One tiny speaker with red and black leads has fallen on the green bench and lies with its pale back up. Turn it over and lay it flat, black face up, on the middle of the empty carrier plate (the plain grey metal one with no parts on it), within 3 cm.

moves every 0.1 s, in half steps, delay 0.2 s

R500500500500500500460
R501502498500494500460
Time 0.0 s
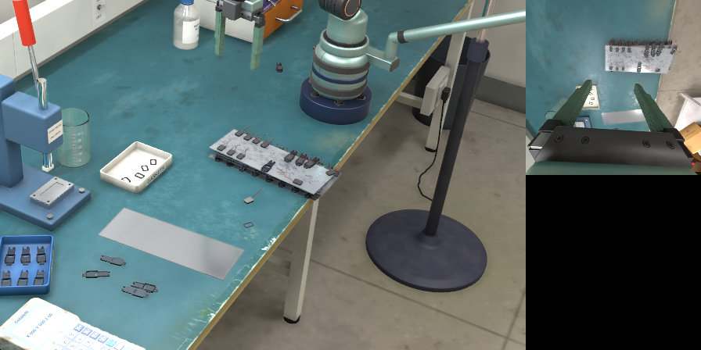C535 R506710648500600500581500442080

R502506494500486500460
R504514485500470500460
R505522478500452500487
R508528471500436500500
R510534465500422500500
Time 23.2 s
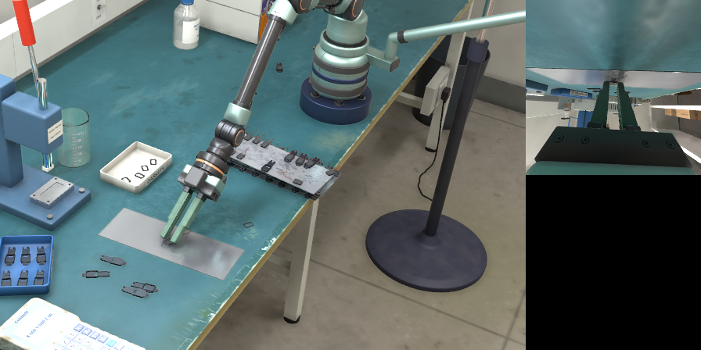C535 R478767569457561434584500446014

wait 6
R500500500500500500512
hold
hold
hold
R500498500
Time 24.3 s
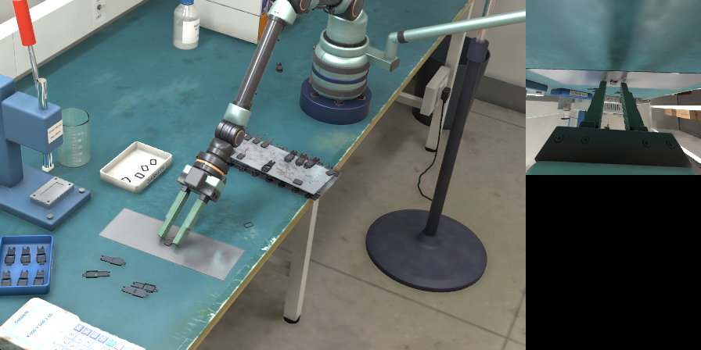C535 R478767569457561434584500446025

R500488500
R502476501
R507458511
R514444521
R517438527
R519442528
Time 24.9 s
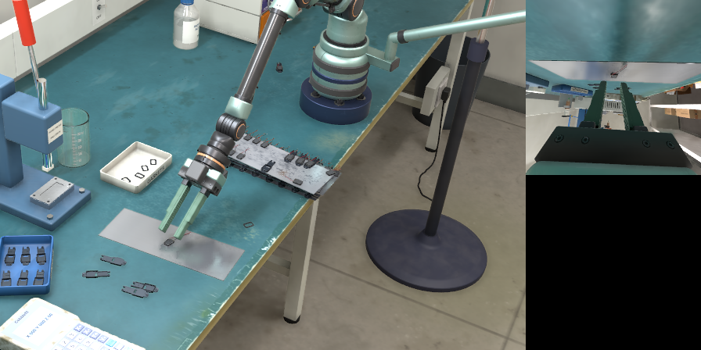C535 R478762570457561434584500446025

R514456521
R507474513
R504488508
hold
hold
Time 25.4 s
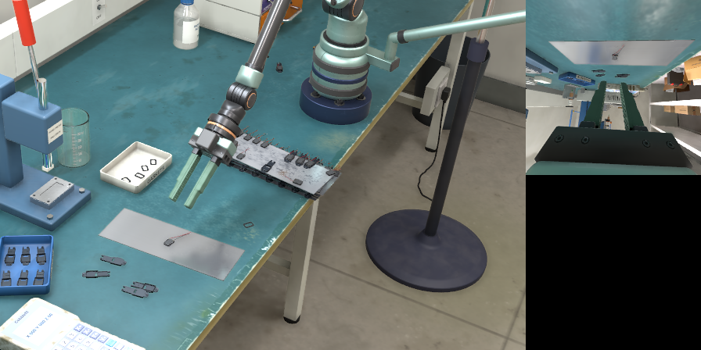C535 R482749576457561434584500446025

hold
hold
hold
hold
hold
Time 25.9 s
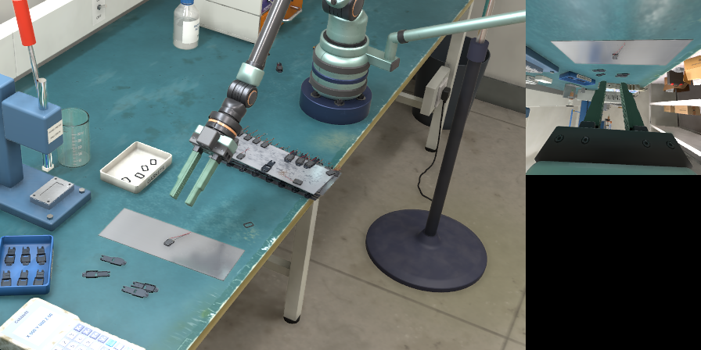C535 R482748576457561434584500446025

hold
hold
hold
hold
hold
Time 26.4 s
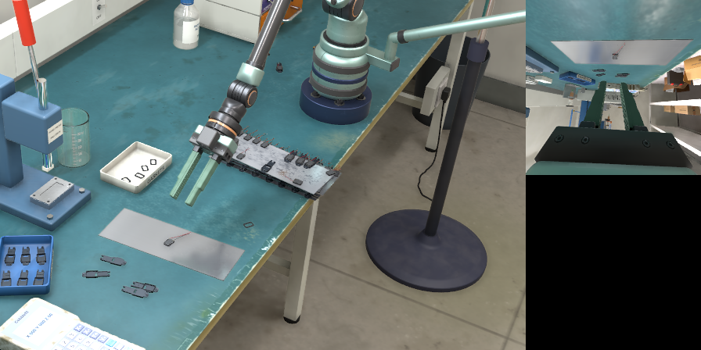C535 R482748576457561434584500446025

done
